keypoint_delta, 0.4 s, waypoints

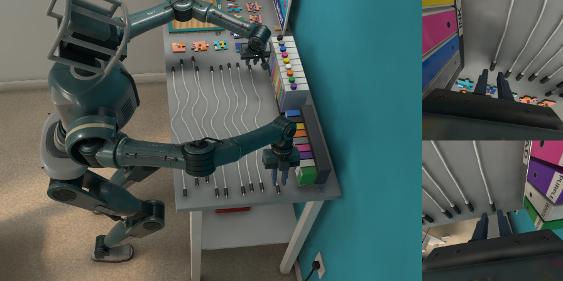R 262 1302 768, 4 94 -34, 99 0 12, 21. L 198 1298 1309, -4 94 34, -99 0 -14, 21. Base. Camera 1348, 3 81 58, 100 -3 0

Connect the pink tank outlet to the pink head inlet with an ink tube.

R499535501500500499500499498 L500536503500501498500502498 B500500500
